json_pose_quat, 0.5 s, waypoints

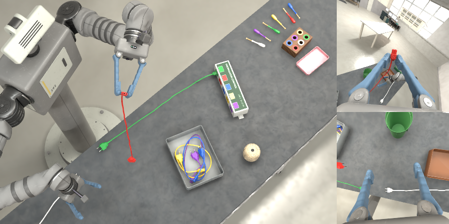R 461 -380 244, 34 0 -94, 0 -100 0, 124. L 534 -94 807, 30 -93 -19, -85 -36 38, 16. Camera 974 -544 2145, -20 32 -93, 88 47 -3
{"right": {"position": [0.461, -0.380, 0.244], "rotation": [0.001, -0.985, -0.001, -0.171], "gripper": 0.124}, "left": {"position": [0.534, -0.094, 0.807], "rotation": [0.468, 0.701, -0.321, 0.431], "gripper": 0.016}}

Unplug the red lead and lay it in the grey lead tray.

{"left": {"position": [0.672, 0.002, 0.761], "rotation": [0.365, 0.688, -0.365, 0.509], "gripper": 0.008}}
